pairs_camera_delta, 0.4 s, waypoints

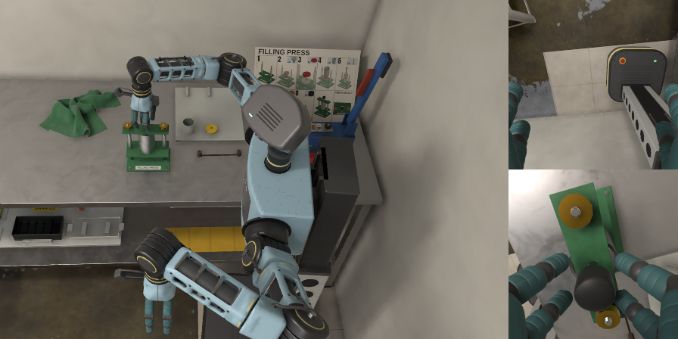R -370 -163 1685, -10 62 78, 16 -76 63, 36, tips 19 -27 131, 19 25 131, -19 26 131, -19 -27 131. L -204 290 1106, -10 62 78, 2 -78 63, 112, tips 19 66 131, 19 -66 131, -19 -66 131, -19 66 131. Base. Camera 1450, 10 -62 -78

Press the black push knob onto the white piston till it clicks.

R: position x=-1 y=-29 z=-33 grip=+4 thumb thumb_x=+0 thumb_y=-3 thumb_z=+0 index index_x=+0 index_y=+5 index_z=+0 middle middle_x=+0 middle_y=+5 middle_z=+0 ring ring_x=+0 ring_y=-4 ring_z=+0 | L: position x=+0 y=+0 z=+0 | base forward=+0 left=+0 turn_left=+0.0
